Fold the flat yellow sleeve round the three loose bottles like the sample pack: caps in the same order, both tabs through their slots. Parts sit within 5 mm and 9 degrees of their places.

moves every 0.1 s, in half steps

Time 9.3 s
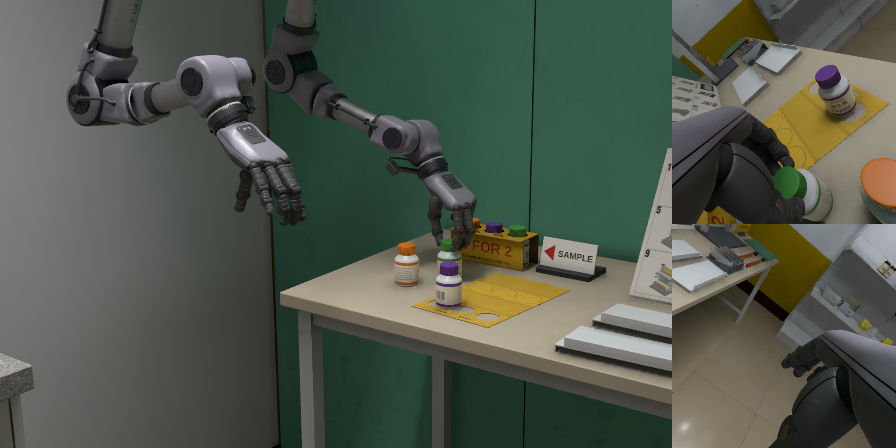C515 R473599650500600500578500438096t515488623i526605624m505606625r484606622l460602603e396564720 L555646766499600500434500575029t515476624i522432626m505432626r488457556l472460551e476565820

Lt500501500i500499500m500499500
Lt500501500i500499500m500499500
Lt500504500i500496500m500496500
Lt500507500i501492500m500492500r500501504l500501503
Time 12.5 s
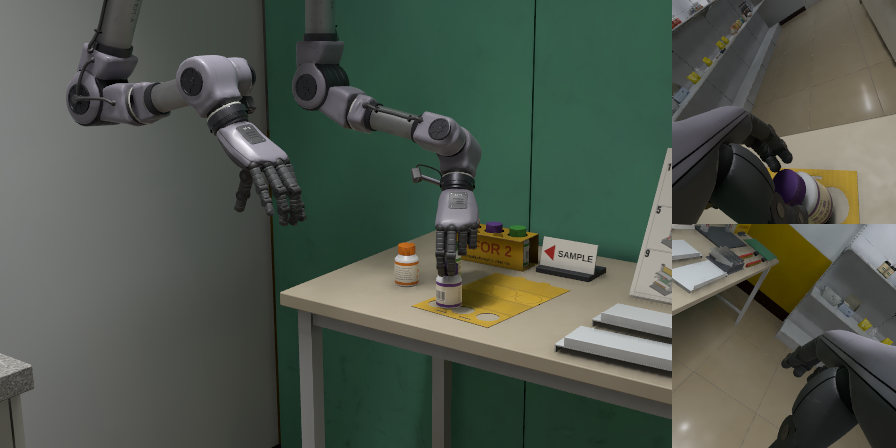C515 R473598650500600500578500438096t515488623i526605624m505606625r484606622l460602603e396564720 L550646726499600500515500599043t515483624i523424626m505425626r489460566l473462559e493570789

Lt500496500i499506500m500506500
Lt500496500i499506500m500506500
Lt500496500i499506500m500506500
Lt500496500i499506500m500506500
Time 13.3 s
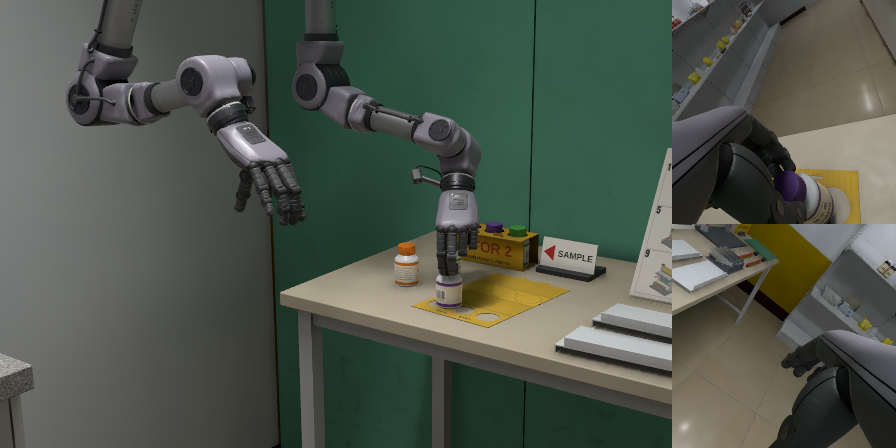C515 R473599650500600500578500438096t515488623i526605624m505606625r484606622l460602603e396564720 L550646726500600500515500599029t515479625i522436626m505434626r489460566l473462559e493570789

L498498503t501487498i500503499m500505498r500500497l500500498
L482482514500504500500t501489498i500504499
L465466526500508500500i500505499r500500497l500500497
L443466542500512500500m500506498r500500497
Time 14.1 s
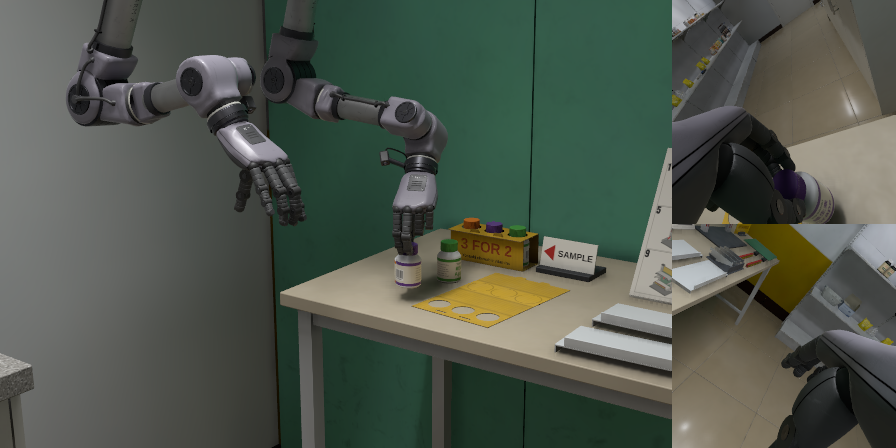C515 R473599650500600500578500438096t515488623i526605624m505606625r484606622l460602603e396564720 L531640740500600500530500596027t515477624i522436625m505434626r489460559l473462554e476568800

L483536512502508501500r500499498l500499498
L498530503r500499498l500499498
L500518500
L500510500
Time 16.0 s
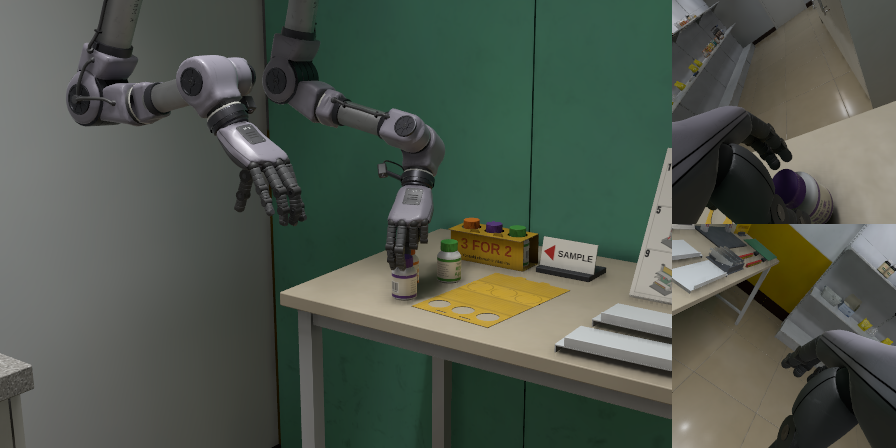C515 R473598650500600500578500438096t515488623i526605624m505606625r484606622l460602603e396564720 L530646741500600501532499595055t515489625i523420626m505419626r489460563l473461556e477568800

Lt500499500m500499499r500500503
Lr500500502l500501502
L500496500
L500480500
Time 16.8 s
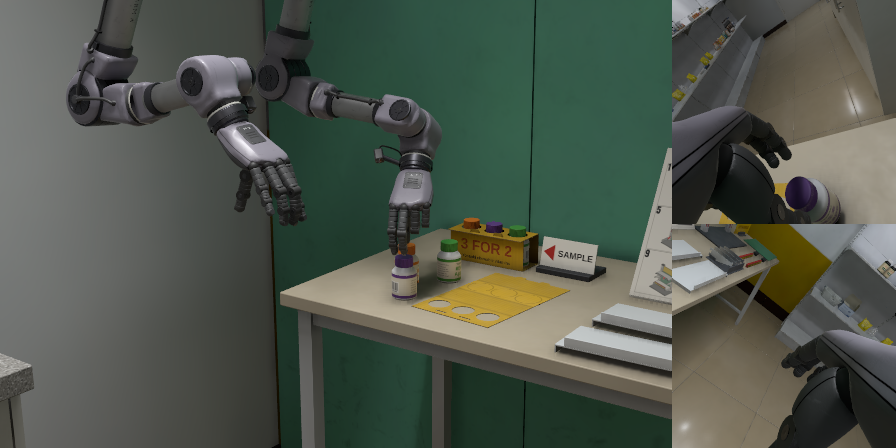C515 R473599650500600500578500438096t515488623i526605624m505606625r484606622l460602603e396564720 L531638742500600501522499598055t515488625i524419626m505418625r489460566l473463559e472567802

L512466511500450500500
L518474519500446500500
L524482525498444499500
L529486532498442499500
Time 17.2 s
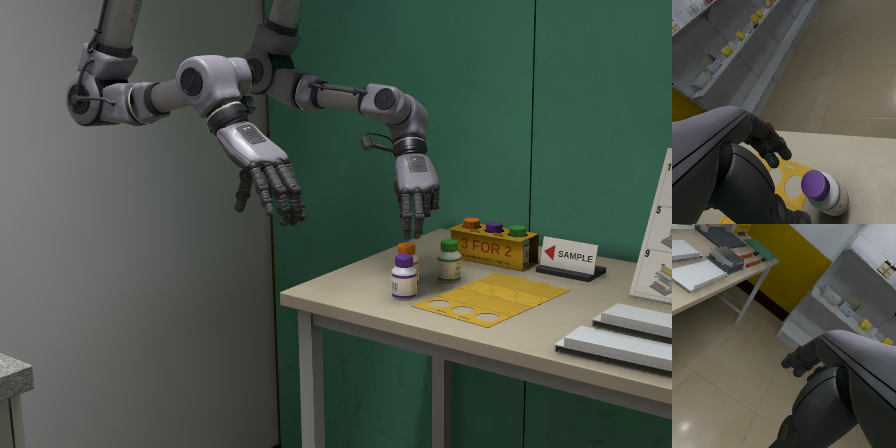C515 R473598650500600500578500438096t515488623i526605624m505606625r484606622l460602603e396564720 L534632745500600500482500598055t515488625i524419626m505418625r489460566l473463559e464564805

L531490536500444500500
L534490535501444498500
L534492535501444498500
L534492538501444498500
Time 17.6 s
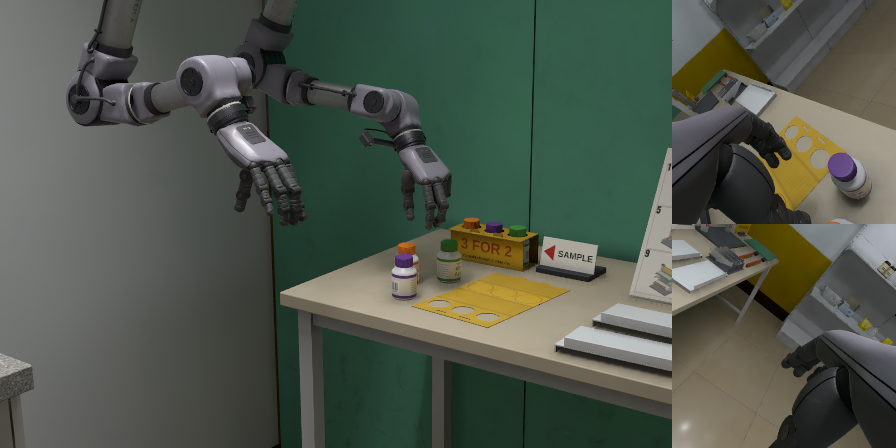C515 R473598650500600500578500438096t515488623i526605624m505606625r484606622l460602603e396564720 L541629753499600500443500582055t515488625i524419626m505418625r489460566l473463559e460561809

L534494538501444498500
L532494537501442498500
L534494535502442501500
L534492535502444501500
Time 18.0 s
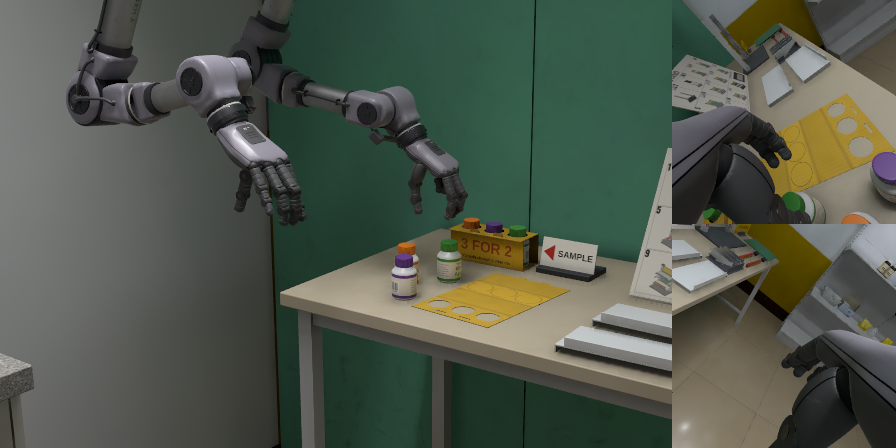C515 R473598650500600500578500438096t515488623i526605624m505606625r484606622l460602603e396564720 L549628761499600499414500552055t515488625i524419626m505418625r489460566l473463559e459561809

L535492536501444498500
L532494537501444498500
L532494534503448500500
L528494529503456500500
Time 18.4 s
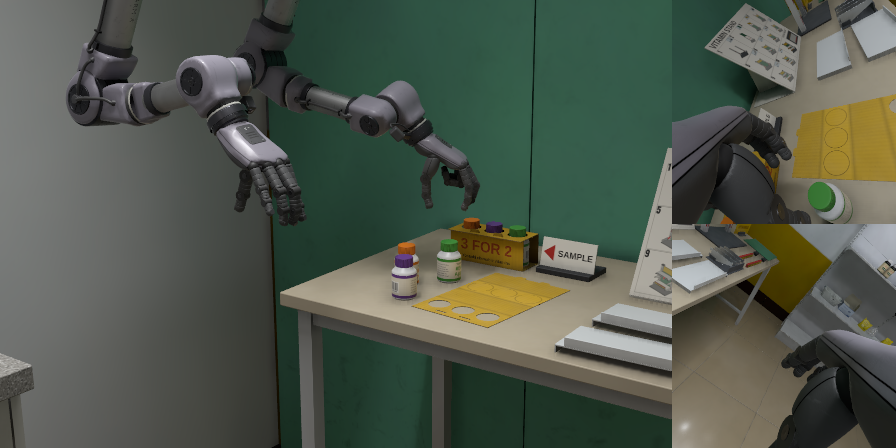C515 R473599650500600500578500438096t515488623i526605624m505606625r484606622l460602603e396564720 L556626768499600499401500514055t515488625i524419626m505418625r489460566l473463559e461562810

L520496523503466500500
L510498513501480498500
hold
hold
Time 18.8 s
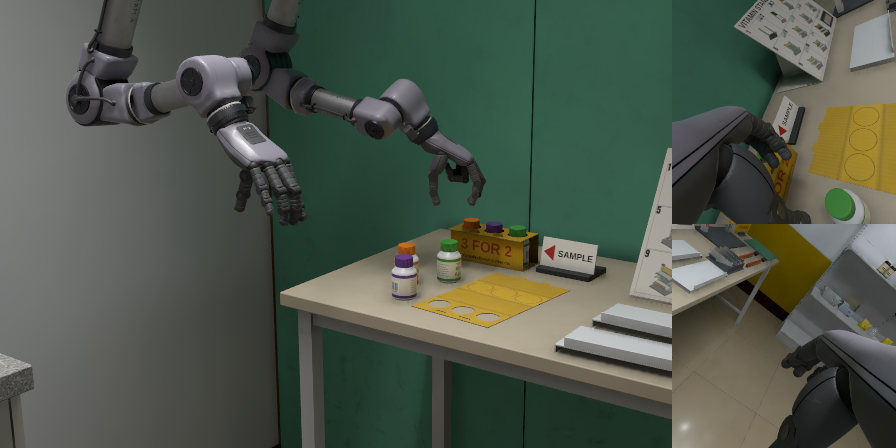C515 R473599650500600500578500438096t515488623i526605624m505606625r484606622l460602603e396564720 L559625771500600500400500497055t515488625i524419626m505418625r489460566l473463559e463563810

hold
Li500499500
Lt500502500i500496500m500505499
Lt500510501i501489501m500518489
Lt500518500i502483501m500532472
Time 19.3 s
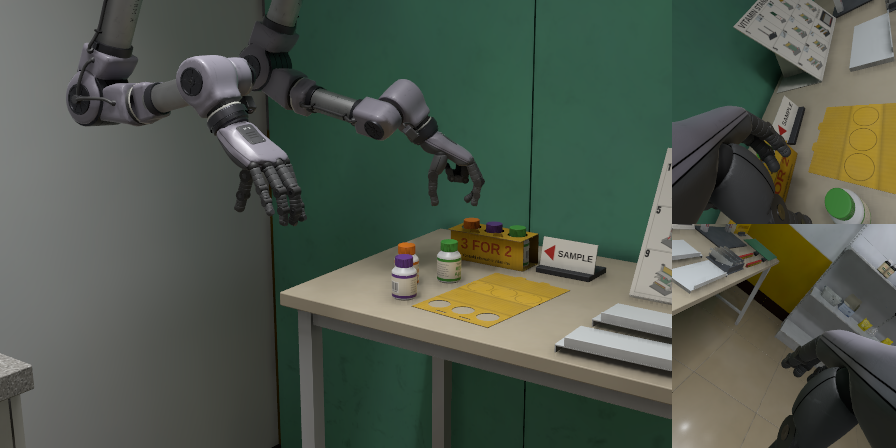C515 R473599650500600500578500438096t515488623i526605624m505606625r484606622l460602603e396564720 L558625771500600500400500497058t515494625i524411626m505430619r489460566l473463559e463563809

Lt500520498i501484499m500532460
Lt500514498i501488498m500519462
Lt500508498m500507477
hold
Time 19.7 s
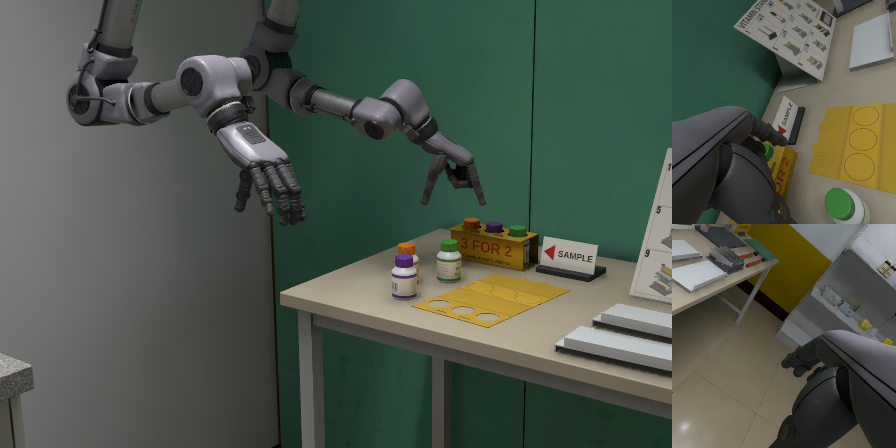C515 R473599650500600500578500438096t515488623i526605624m505606625r484606622l460602603e396564720 L558625771500600500400500498070t515512623i526397625m505456576r489460566l473463559e463563809

Lm500500497
hold
Lm500500499
B500501494
B500502485
B500503474
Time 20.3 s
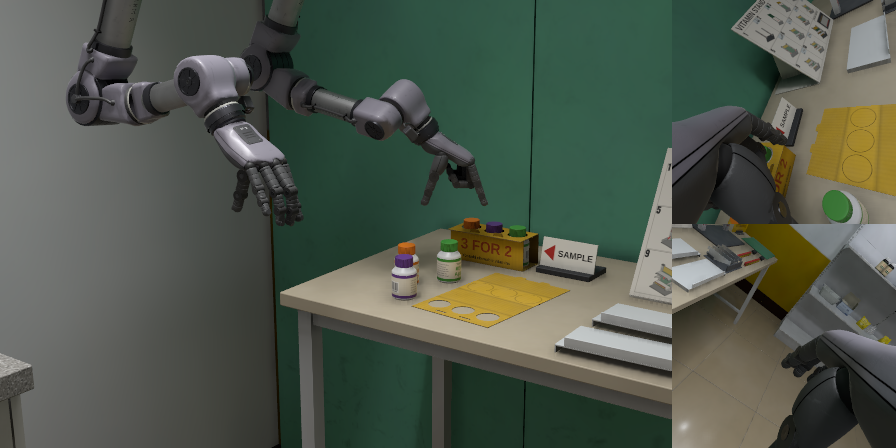C515 R471599650500600500577500436096t515488623i526605624m505606625r484606622l460602603e396564722 L559625770500600500400500499072t515513623i526396625m505456574r489460566l473463559e464563810

B501505463
B501506453
L502500501 B501508444
B501509437
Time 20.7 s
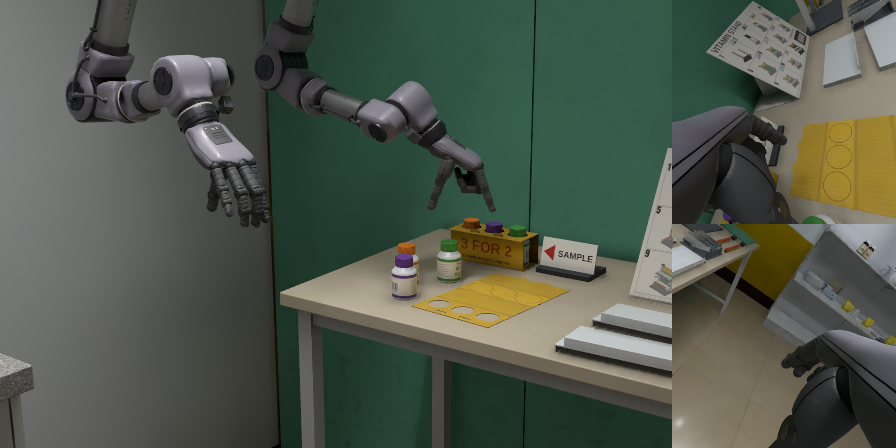C515 R458598651500600500568500426096t515488623i526605624m505606625r484606622l460602603e393564731 L561625757500600500401500513072t515513623i526396625m505456574r489460566l473463559e473563809

B501509431
B501509425
B501510423
B502511421
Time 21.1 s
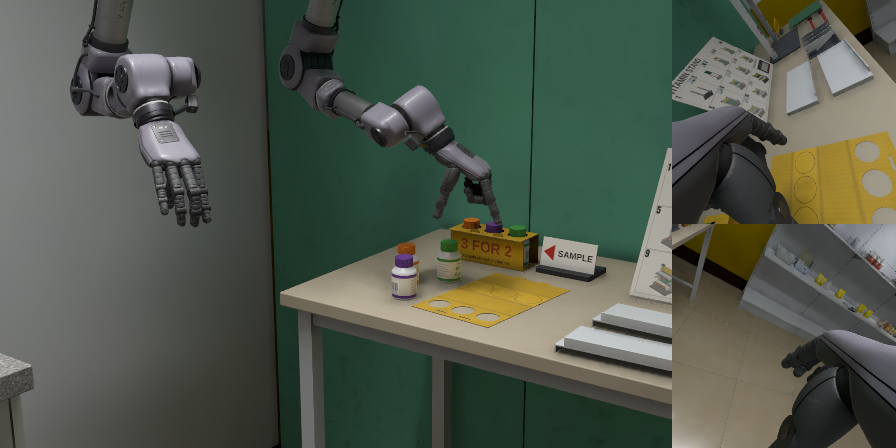C515 R438598655500600500550499413096t515488623i526605624m505606625r484606622l460602603e391564748 L561625736500600500406500534072t515513623i526396625m505456574r489460566l473463559e487563807

B502511422
B502510421
B501510424
B501509428
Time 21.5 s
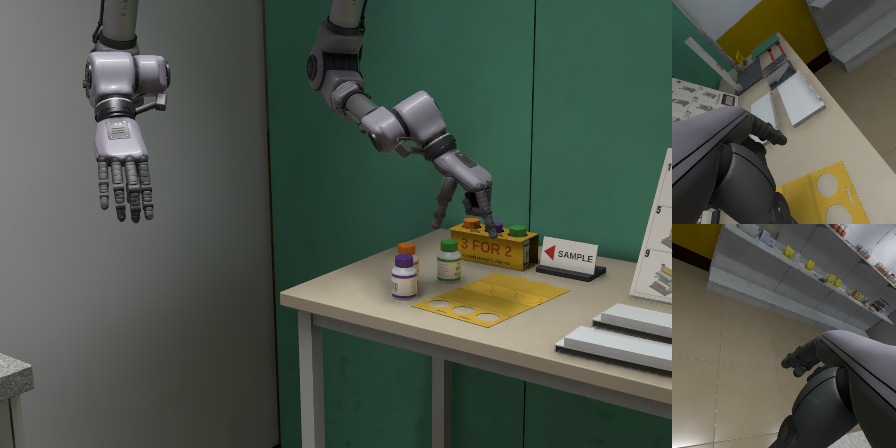C515 R418598664500600500529499404096t515488623i526605624m505606625r484606622l460602603e394564766 L557625715500600500416500555071t515513623i526396625m505456574r489460566l473463559e501563801

B501509434
B501508443
B501507450
B501505460
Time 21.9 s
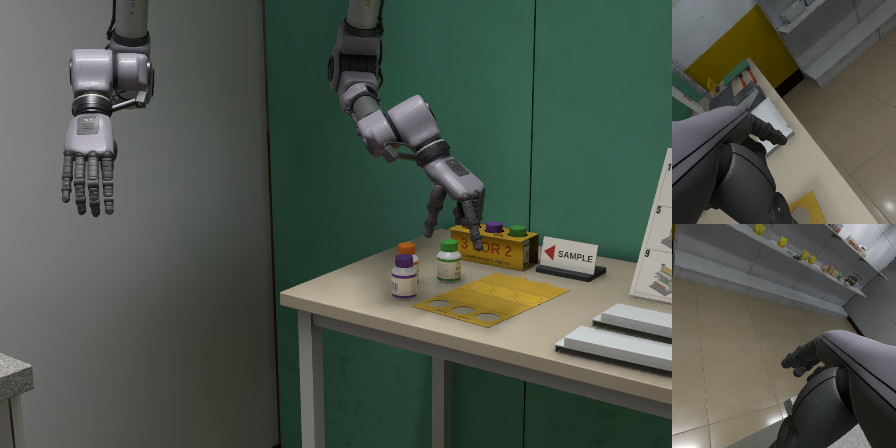C515 R404599675500600499511499401096t515488623i526605624m505606625r484606622l460602603e399564779 L550625700500600500428500569071t515513623i526396625m505456574r489460566l473463559e510563794

B501503470
B500502481
B500501492
hold
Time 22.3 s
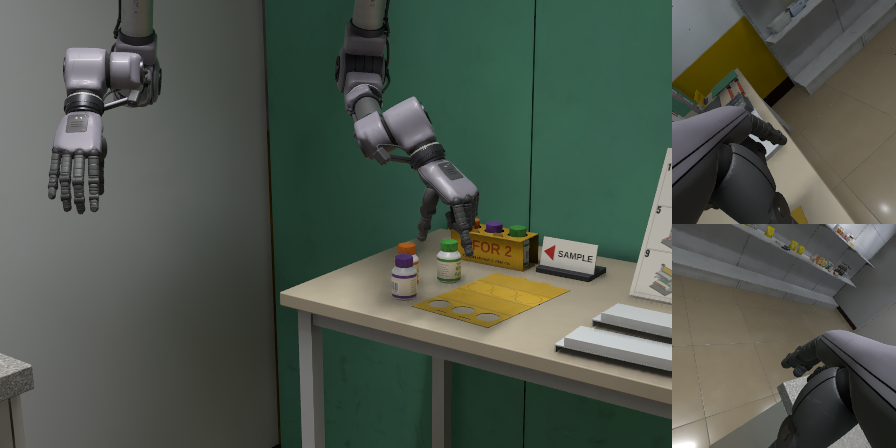C515 R400599679500600500504500400096t515488623i526605624m505606625r484606622l460602603e401564783 L547625695500600500432500574072t515513623i526396625m505456574r489460566l473463559e513563791

hold
hold
hold
L502504507500484500500t501497501i500503501
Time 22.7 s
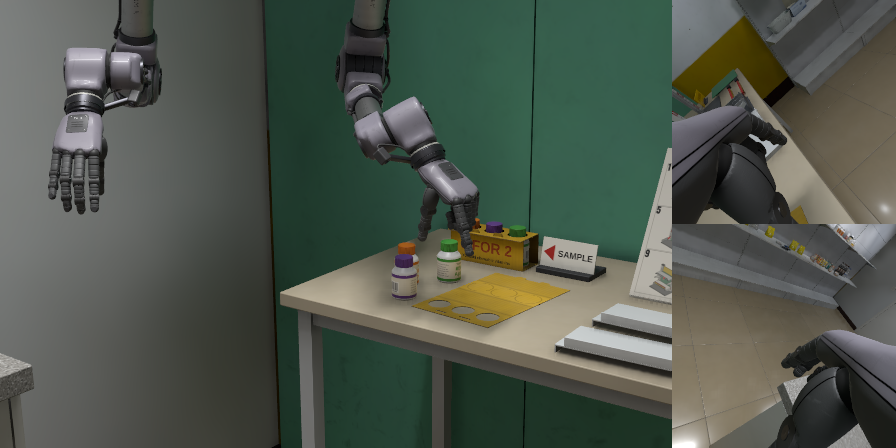C515 R400599679500600500505500400096t515488623i526605624m505606625r484606622l460602603e401564783 L547625695500600499431500573071t515513623i526396625m505456574r489460566l473463559e513563791

L504508515500466500500t500493502i499507501
L503516520500452500500t500490502i499510501
L503526520500444500500t500489501i499510500
L503534520500442500500t500489499i499510497
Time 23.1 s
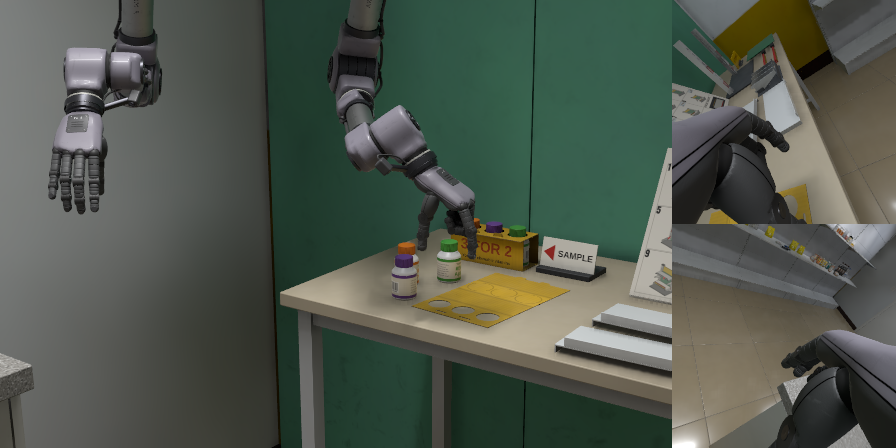C515 R400599679500600500505500400096t515488623i526605624m505606625r484606622l460602603e401564783 L548630699500600499409500542054t515501625i525408626m505456574r489460566l473463559e509563789

L503538522501440498500t500491495i499510492
L505538524501438498500t500491491i499510488
L505540524500438500500t500491488i499509487
L506540522500440500500t500491488i499509491
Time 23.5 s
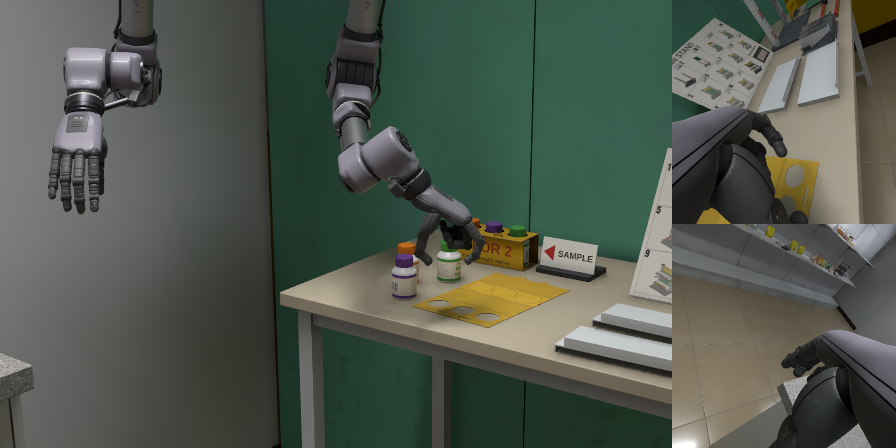C515 R400598679500600500505500400096t515488623i526605624m505606625r484606622l460602603e401564783 L549638704500600499400500499034t515488615i524422612m505456574r489460566l473463559e508565782

L505540524500438500500t500490492i500504496
L504538521500440500500t500496496i500503499
L505538524502440501500t500497499i500502500
L505540524502438501500t500498499i500501499
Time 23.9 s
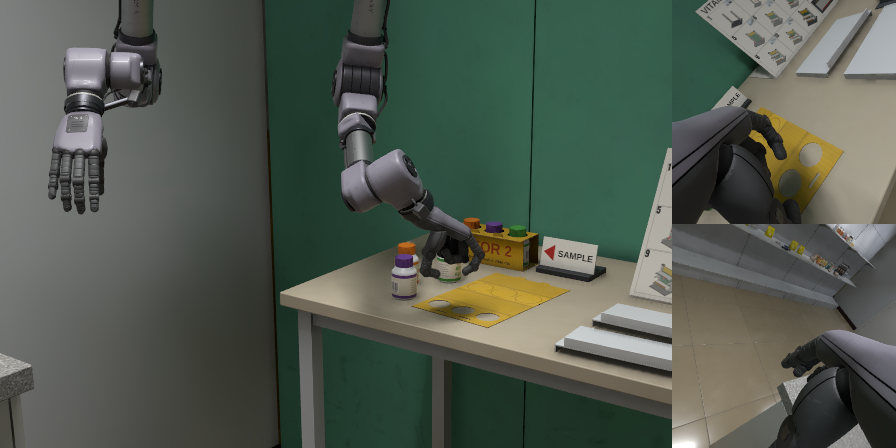C515 R400599679500600500505500400096t515488623i526605624m505606625r484606622l460602603e401564783 L550647709500600499411500455025t515482609i523426610m505456574r489460566l473463559e511568773

L504538521500440500500t501494499i500504499m500500499r500500499l500500499
L504540521500440500500t500499499i500501499r500500501l500500501
L506538519502444501500t500497499i500504499m500500499r500500499l500500499
L504536515502456501500t500501501i500499501m500500501r500500501l500500501
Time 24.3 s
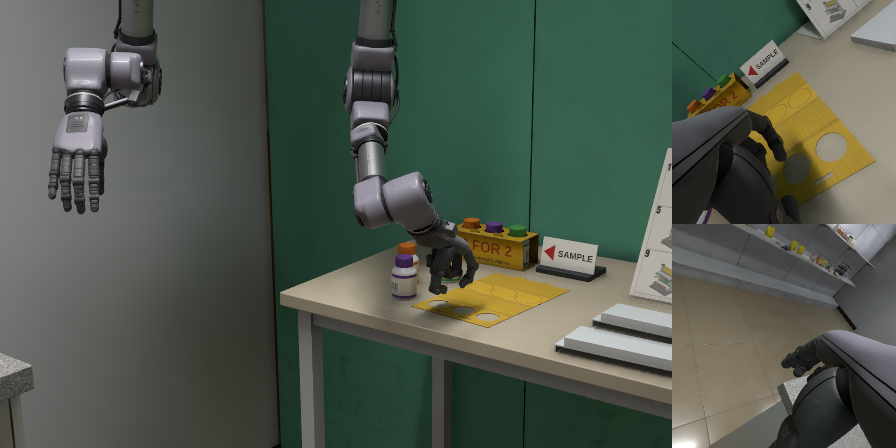C515 R400598679500600500505500400096t515488623i526605624m505606625r484606622l460602603e401564783 L551655713500600500437500422020t516478608i523429609m505456574r489460566l473463559e516570764

L503534512502470501500t500501501i500499501m500500501
L501522508500484500500
L500506503500496500500
hold
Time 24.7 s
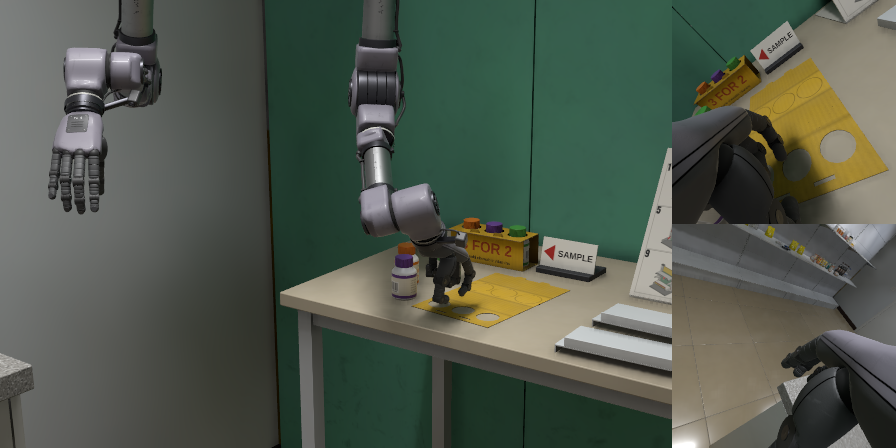C515 R400599679500600500505500400096t515488623i526605624m505606625r484606622l460602603e401564783 L551659715500600500446500416022t516480609i523428610m505456574r489460567l473463560e519570761

L500500500
L500504500
L497516500
L496530499
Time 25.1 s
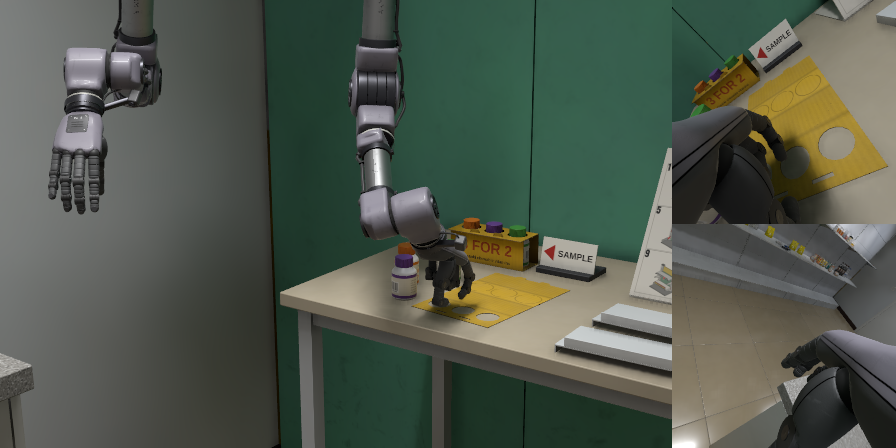C515 R400599679500600500505500400096t515488623i526605624m505606625r484606622l460602603e401564783 L551662715500600500446500416023t516480609i523428610m505456574r489460567l473463560e519570760

L498532499
L500524500
L500518500
L499514502
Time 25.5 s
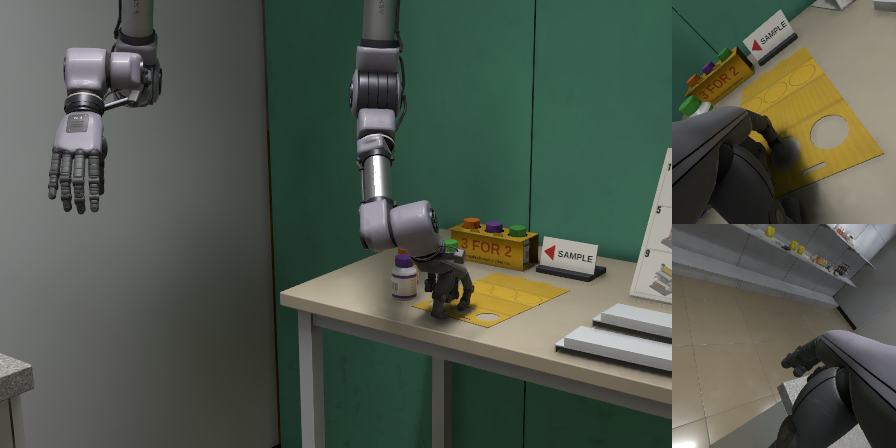C515 R400598679500600500505500400096t515488623i526605624m505606625r484606622l460602603e401564783 L550667715500600500446500416023t516480609i523428610m505456574r489460567l473463560e519570756

hold
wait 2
Lt500496500i500503500
Lt500494500i500505500
Lt500495500
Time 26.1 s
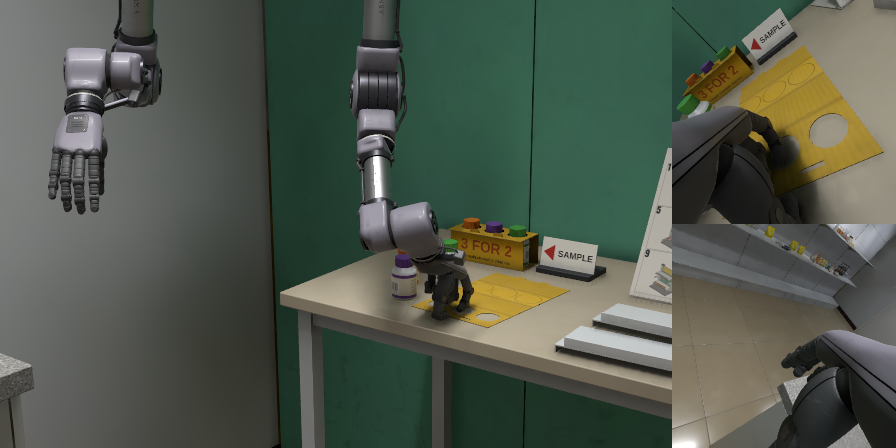C515 R400599679500600500505500400096t515488623i526605624m505606625r484606622l460602603e401564783 L551667715500600500445500416017t515476608i523431609m505456574r489460567l473463560e519570756

Li500505500
Li500505500
hold
Lt500498500i500505500
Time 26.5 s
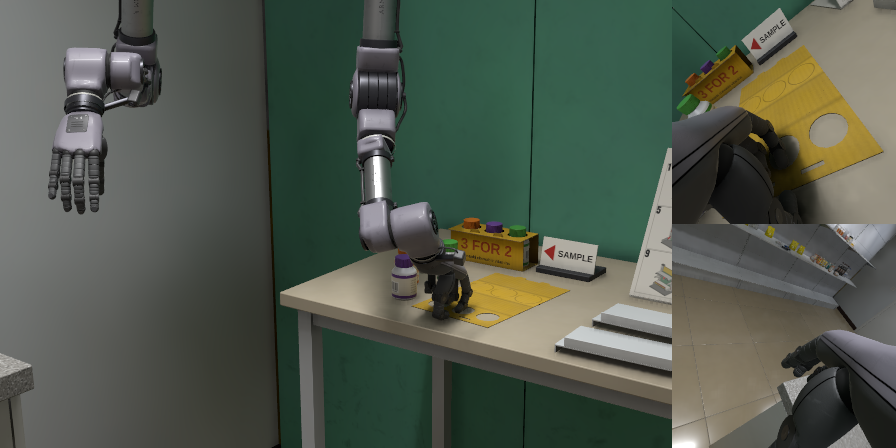C515 R400599679500600500505500400096t515488623i526605624m505606625r484606622l460602603e401564783 L551667715500600500445500416012t516474608i522437609m505456574r489460567l473463560e519570756

Lt500497500i500505500
Lt500497500
Lt500496500i500505500
Lt500497499i500503498m500500499r500500499l500500499
L500502500t501490496i499510494m500500497r500500497l500500498
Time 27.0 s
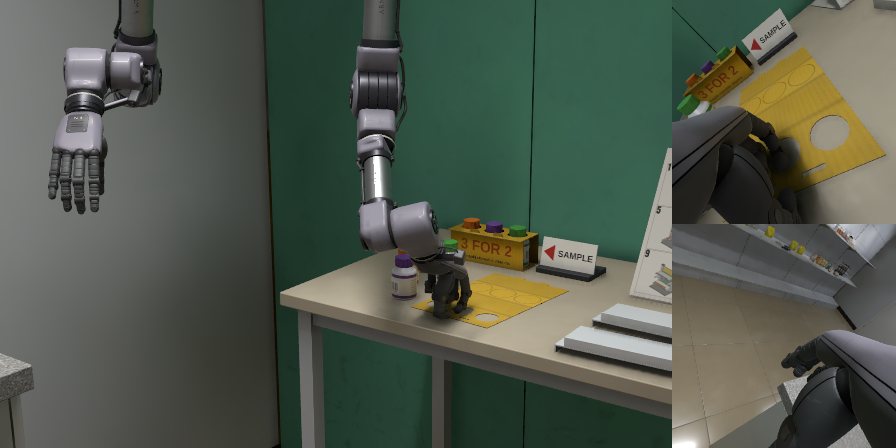C515 R400598679500600500505500400096t515488623i526605624m505606625r484606622l460602603e401564783 L551667715500600500445500416009t515472609i522440610m505456574r489460566l473463560e519570756

Lt502482492i499516489l500500497
Lt503481491i499518488m500500497r500500497
Lt503479490i499519488m500500497r500500497l500500497
Lm500500497r500500497
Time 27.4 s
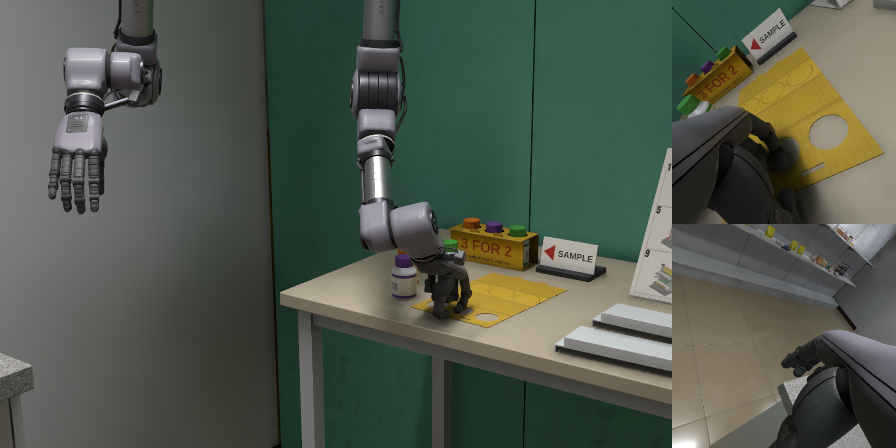C515 R400599679500600500505500400096t515488623i526605624m505606625r484606622l460602603e401564783 L551667715500600500445500416009t515472608i522440610m505456570r489460563l473463556e519570756

Lm500500497r500500497l500500498
Lm500500497r500500497l500500498
hold
Lm500500497r500499497l500499498
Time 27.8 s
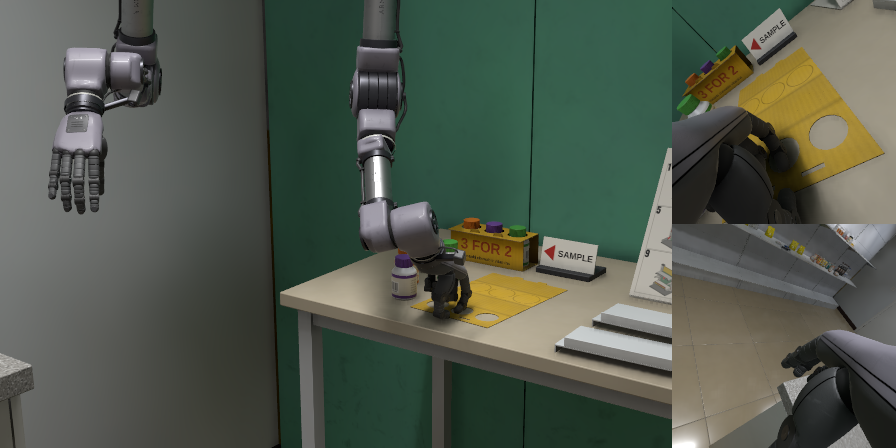C515 R400599679500600500505500400096t515488623i526605624m505606625r484606622l460602603e401564783 L551667715500600500445500416008t515472608i522440610m505456567r489460559l473463554e519570756

hold
Lm500500497l500499498
Lm500499498r500499499
hold
L496500495m500499499r500499499l500499499
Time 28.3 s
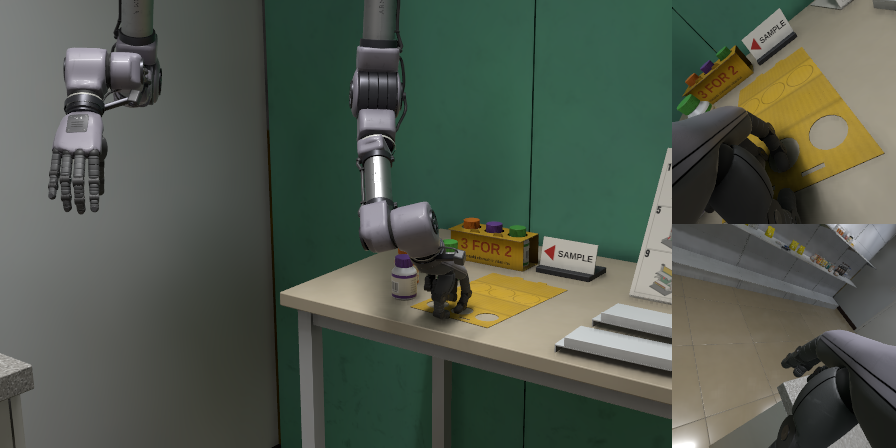C515 R400599679500600500505500400096t515488623i526605624m505606625r484606622l460602603e401564783 L551667715500600500445500416009t515472608i522440610m505455563r488458556l473462552e519570756

L492498484499500502500
L484498471498500503500
L482498464498500503500
L480498460
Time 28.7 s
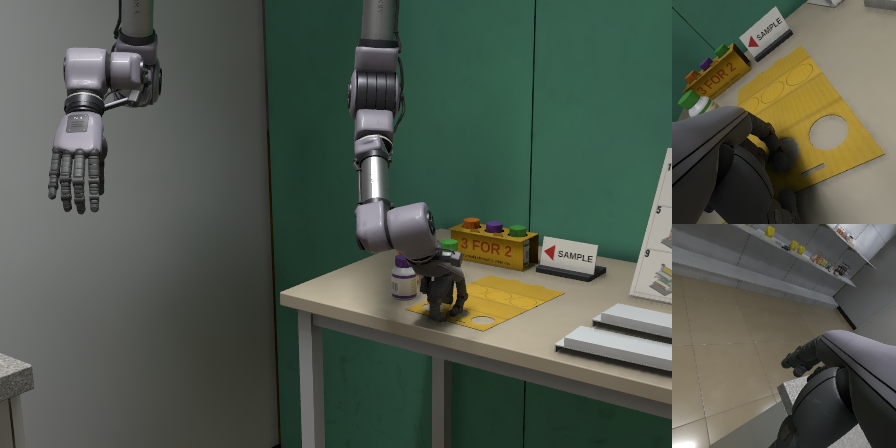C515 R400598679500600500505500400096t515488623i526605624m505606625r484606622l460602603e401564783 L548667709498600499446498416009t515472609i522440610m505455563r488458556l472461551e518570752

L478498456499500502500
L476498455496500502500
L478498459496500502500
L482498464498500503500
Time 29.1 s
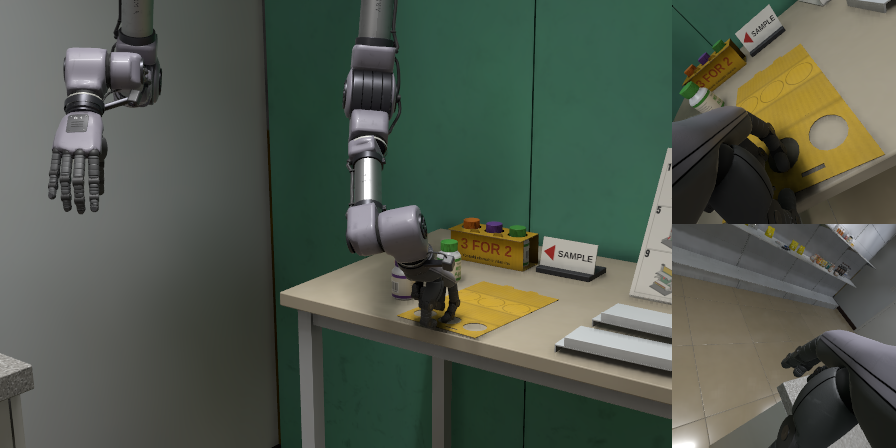C515 R400598679500600500505500400096t515488623i526605624m505606625r484606622l460602603e401564783 L543666700497600497446496416009t515472609i522440610m505455563r488458556l472461551e516569744

L485498466498500503500
L490494480494500505500
L495490494489500512500
L502484504481500518500
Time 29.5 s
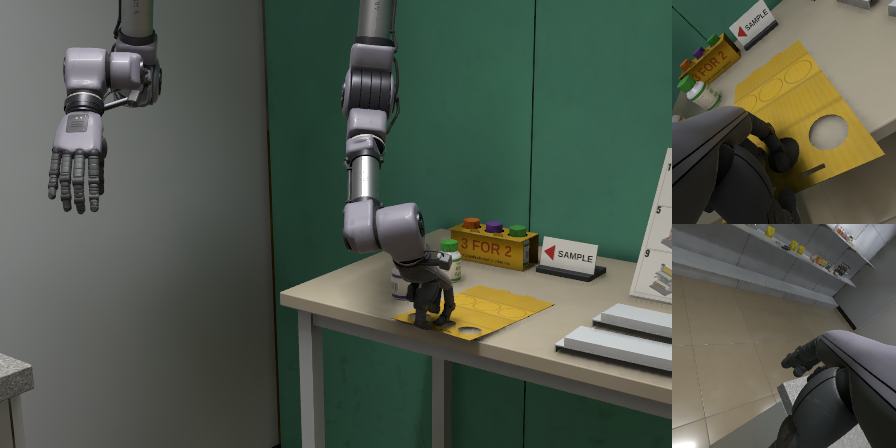C515 R400598679500600500505500400096t515488623i526605624m505606625r484606622l460602603e401564783 L540665695492599492446489417009t515472609i522440610m505455563r488458556l472461551e515569743

L506478505475500524500
L507476508472500527500
L508474509472500527500
L510476510472500527500
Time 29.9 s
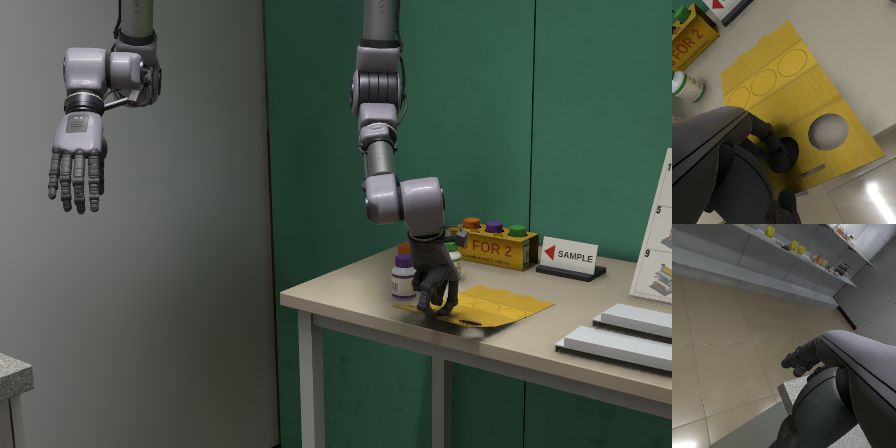C515 R400598679500600500505500400096t515488623i526605624m505606625r484606622l460602603e401564783 L541660696475593473450464421009t515472610i522441609m505455563r488458556l472461551e520570759

L508478509471500528500
L510482510471502528500t504478487i499518489r500499500l500499500
L512484511472502527500
L513488512472500527500t505476486i499516491
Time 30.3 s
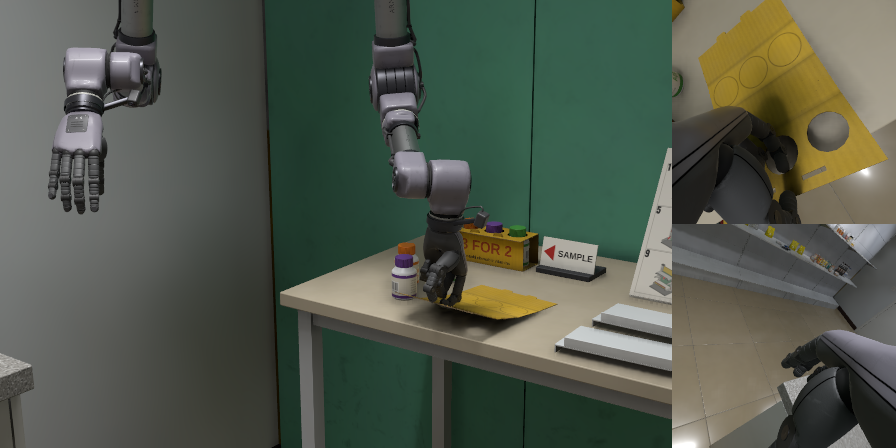C515 R400598679500600500505500400096t515488623i526605624m505606625r484606622l460602603e401564783 L542655697457579456460439431010t515473611i522442608m505455563r488457556l472460551e530569774

L513492512471500528500
L515494514471500528500i499515493
L515498514471500528500
L514500515471500528500i499513495
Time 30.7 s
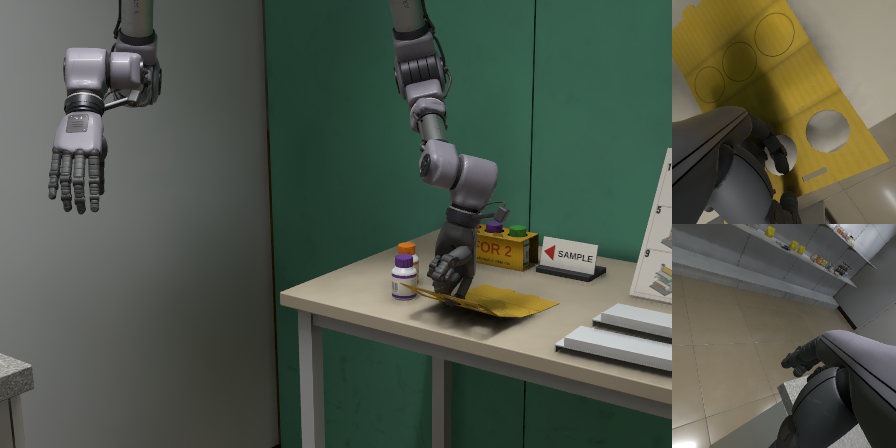C515 R400599679500600500505500400096t515488623i526605624m505606625r484606622l460602603e401564783 L544652699443557441474420446009t515474612i522444607m505455563r488457556l472460551e544564784

L515502516472500527500
L517500518472500527500
L517500518471500528500t504475484
L520500517471500528500
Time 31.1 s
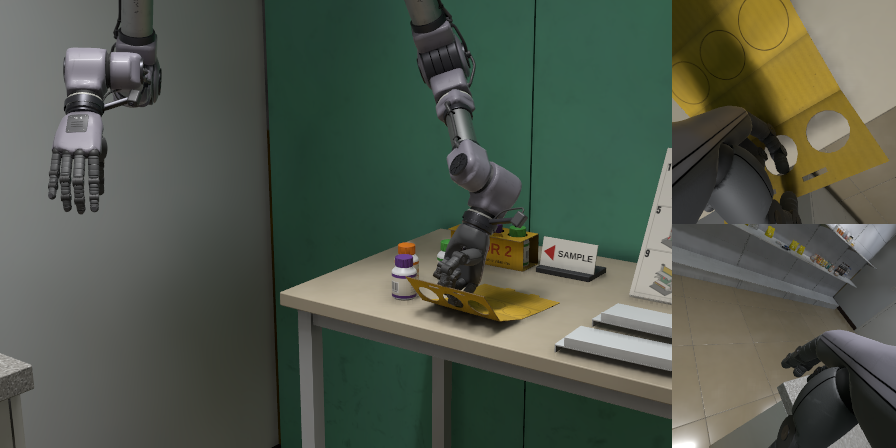C515 R400599679500600500505500400096t515488623i526605624m505606625r484606622l460602603e401564783 L547651702434532432492407464009t515474612i522444607m505455563r488457556l472460551e556559787

L520502517472500527500
L520502517472500527500t505475483i499513495
L518504516472500527500
L515504514475500526500
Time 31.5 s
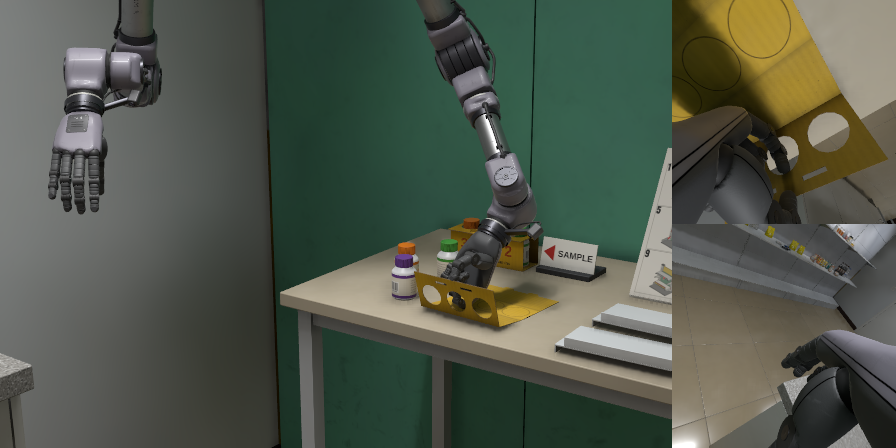C515 R400599679500600500505500400096t515488623i526605624m505606625r484606622l460602603e401564783 L550650706431504428511402484009t515473611i522442610m505455563r488457556l472460551e564557782

L511502508480500520500i499515491
L506500505486500512500i499517489
Lt505479486i499519487
hold
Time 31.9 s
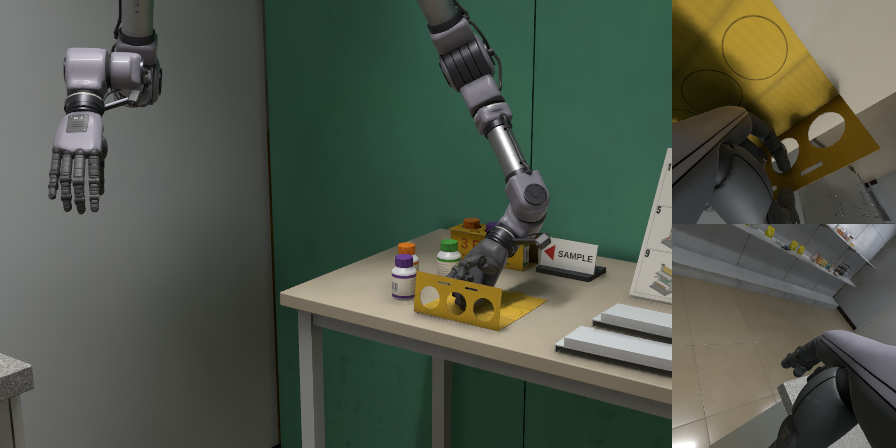C515 R400599679500600500505500400096t515488623i526605624m505606625r484606622l460602603e401564783 L552650707431490428520402495008t515470609i522440612m505455563r488457556l472460551e564559775

hold
hold
L495500496509502494500t502489495i499510495
L492498491520502487500t499500500i500501500
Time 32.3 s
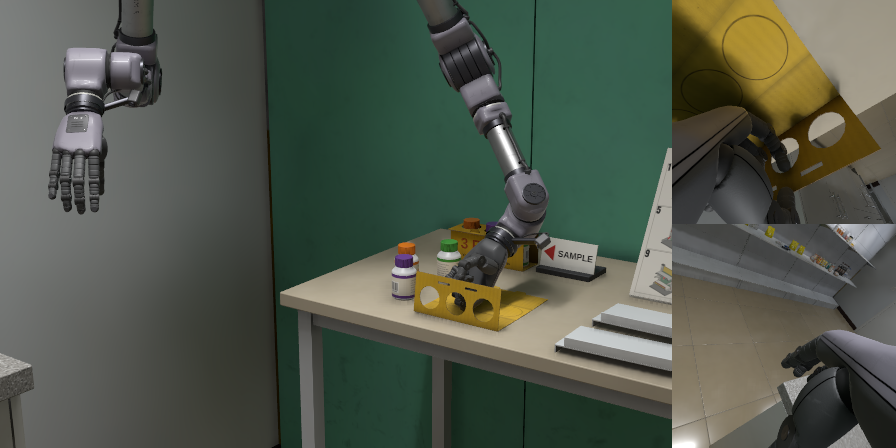C515 R400599679500600500505500400096t515488623i526605624m505606625r484606622l460602603e401564783 L552650707430493429519402492008t515471609i522440612m505455563r488457556l472460551e564558776

L488496486527500480500t500501500i500499500
L486496482530500477500
L484496481530498477500t501502500i501496500m500501503r500501502l500501502
L486498479531498476500t501504500i501494499m500501507r500501505l501502505
